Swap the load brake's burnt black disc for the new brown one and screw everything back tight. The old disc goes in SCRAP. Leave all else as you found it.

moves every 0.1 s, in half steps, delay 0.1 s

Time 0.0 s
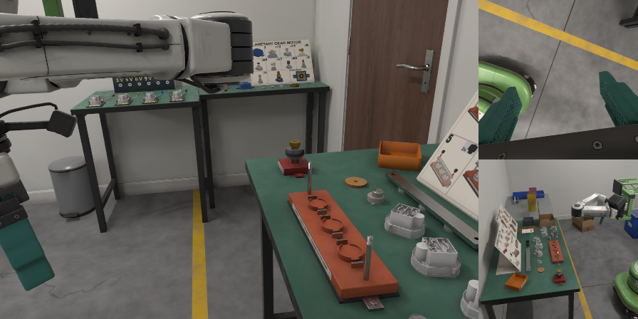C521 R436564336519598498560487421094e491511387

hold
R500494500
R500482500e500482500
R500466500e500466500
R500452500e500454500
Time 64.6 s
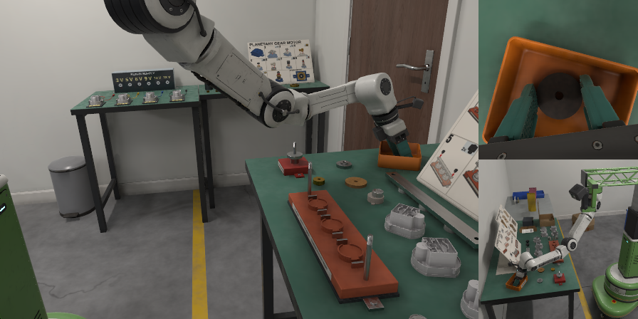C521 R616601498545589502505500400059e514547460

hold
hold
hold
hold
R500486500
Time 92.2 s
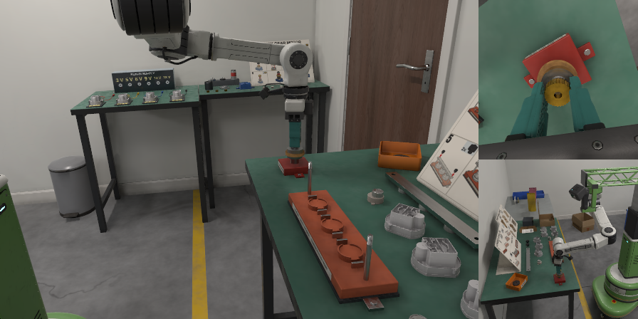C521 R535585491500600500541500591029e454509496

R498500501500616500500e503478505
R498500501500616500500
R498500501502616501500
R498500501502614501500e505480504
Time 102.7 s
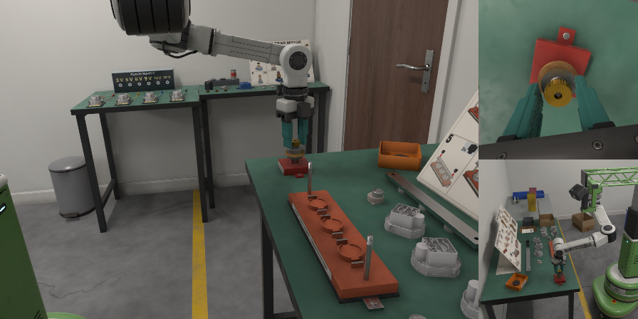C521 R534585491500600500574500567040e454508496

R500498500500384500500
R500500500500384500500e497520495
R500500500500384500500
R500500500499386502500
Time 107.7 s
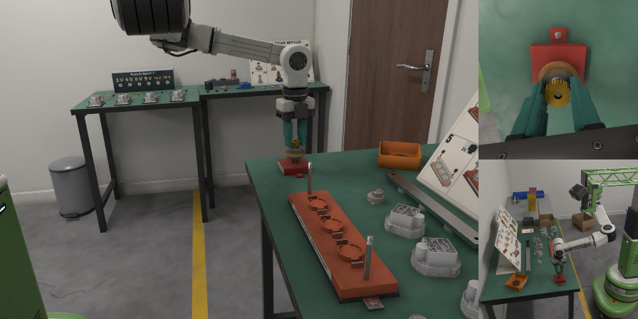C521 R534585491500600500600500499029e455503497

R498500499500614500500e501484502
R500500500500616500500
R500500500500616500500
R500500500500590500500
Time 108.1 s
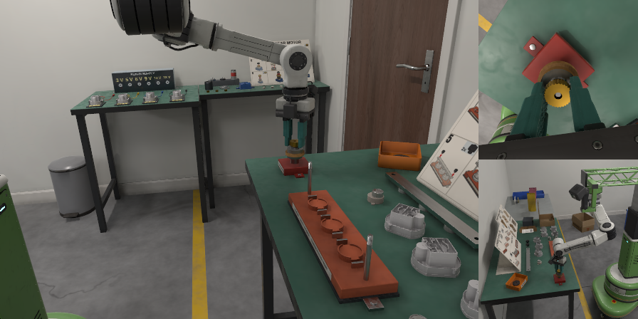C521 R534585491500600500574500432029e456501497

R500500500500546500500
hold
hold
hold
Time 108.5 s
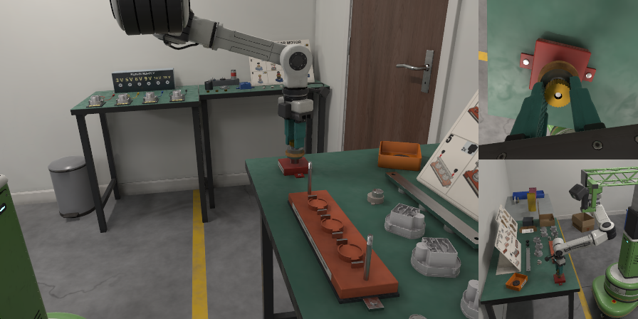C521 R534586491500600500550500413029e456501497

R500500500500500500511
hold
hold
hold
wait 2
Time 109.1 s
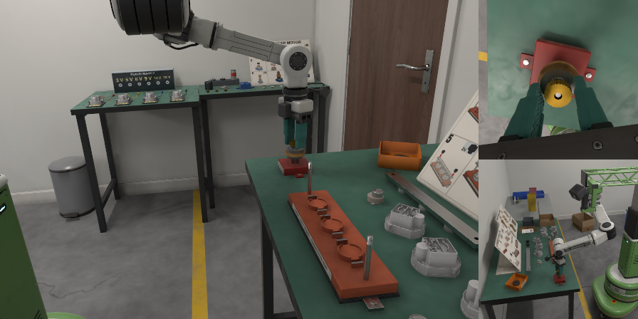C521 R534586492500600500550500413040e456501497

R498498499500476500500e500498500
R498498499500430500500
R500500500500398500500e496508499
R500500500500386500500
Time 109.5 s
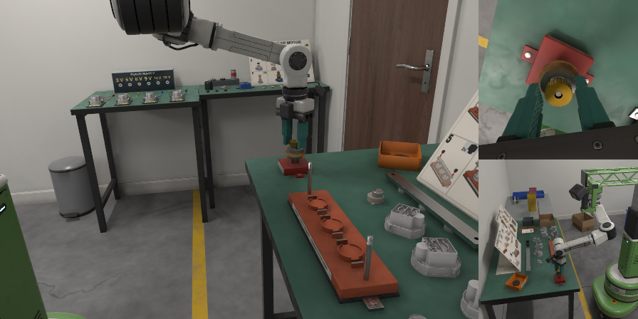C521 R534586492500600500581500442040e456502497

R501498498500384500500e496508499
R501500498500384500500
R500500500500386500500
R500500500500384500500e497516497
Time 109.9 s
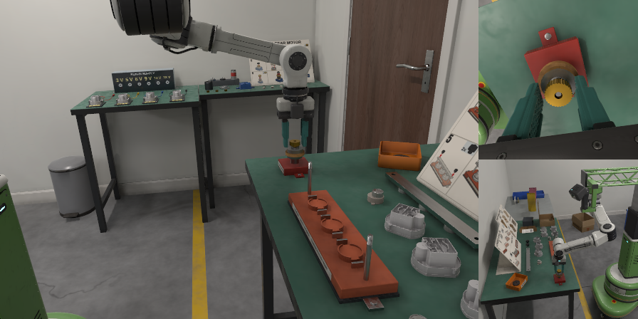C521 R534586491500600500598500521040e455505497

R500498500500384500500
R500500500500384500500
R498500499500386500500e495516496
R500500500500386500500
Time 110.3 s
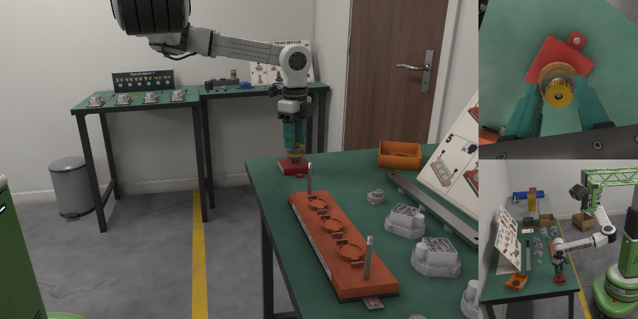C521 R534586491501600500550500587040e453508496

R500498500499384502500
R500500500499384502500e497522495
R500500500500384500500
R500500500500384500500e495520495
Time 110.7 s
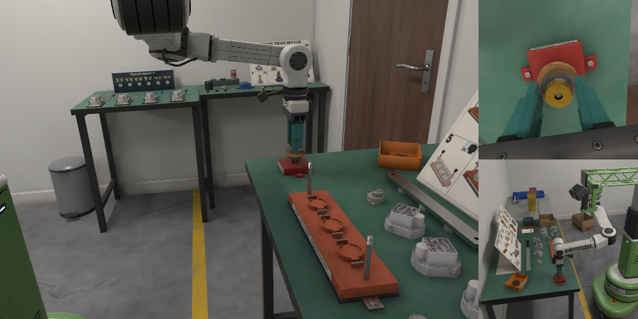C521 R534586492500600500459500591040e453513495

R500500500500386500500
R500498500500386500500
R501500498500384500500e496524493
R500500500500384500500
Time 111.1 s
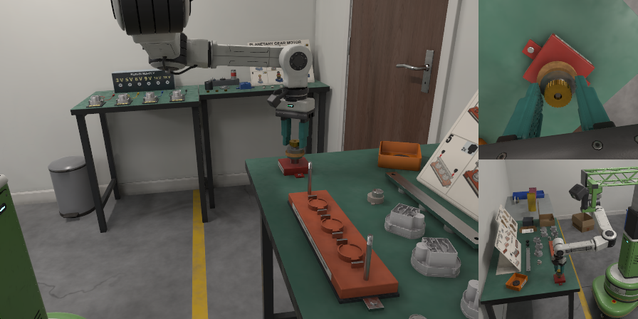C521 R534586491500600500408500540040e452518493

R500500500500384500500
R500498500500384500500e497530489
R500498500500386500500
R498500499500386500500
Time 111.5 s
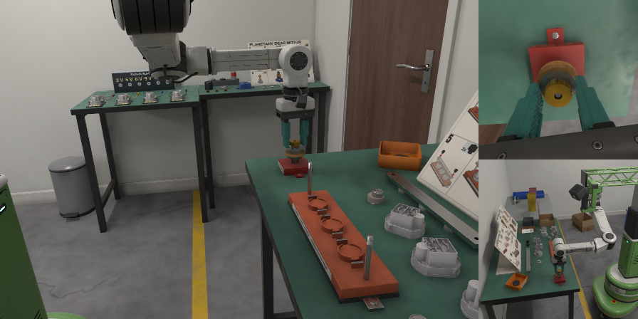C521 R534585492500600500414500450040e452525491

R500500500500410500500e499526489
R501500498500454500500
R500500500
hold
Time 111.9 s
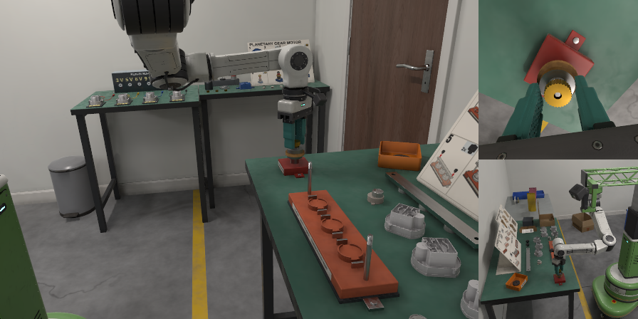C521 R534586491500600500433500426040e451528489

R500498500500500500460
hold
hold
R500500500
hold
